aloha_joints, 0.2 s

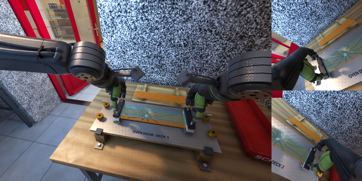R joints 123 46 -96 128 82 -84 82, 408 -130 146, 0 0 -100, 100 1 0, 58, tips 15 10 124, 24 83 125, 6 83 125, -10 40 66, -22 39 59. L joints 139 44 -114 128 87 -72 82, 408 140 144, -1 0 -100, -100 0 1, 58, tips 15 -10 124, 23 -83 126, 6 -83 125, -10 -40 66, -21 -39 59. Torso joints 296. Base. Camera 107 16 430, 79 15 -59, 18 -98 0
[2.426, 0.773, -1.998, 2.232, 1.526, -1.259, 1.429, 0.60, 0.015, -0.010, 0.124, 0.023, -0.083, 0.126, 0.006, -0.083, 0.125, -0.010, -0.040, 0.066, -0.021, -0.039, 0.059, 2.146, 0.798, -1.675, 2.232, 1.434, -1.472, 1.439, 0.60, 0.015, 0.010, 0.124, 0.024, 0.083, 0.125, 0.006, 0.083, 0.125, -0.010, 0.040, 0.066, -0.022, 0.039, 0.059, 0.296, 0.000, 0.000, 0.000]

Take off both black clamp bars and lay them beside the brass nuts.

[2.423, 0.777, -2.003, 2.241, 1.513, -1.259, 1.440, 0.74, 0.015, 0.001, 0.125, 0.023, -0.094, 0.126, 0.006, -0.095, 0.125, -0.010, -0.040, 0.066, -0.021, -0.040, 0.060, 2.144, 0.805, -1.677, 2.240, 1.429, -1.471, 1.442, 0.73, 0.015, -0.001, 0.124, 0.024, 0.094, 0.125, 0.006, 0.094, 0.125, -0.010, 0.040, 0.066, -0.021, 0.039, 0.059, 0.296, 0.000, 0.000, 0.000]
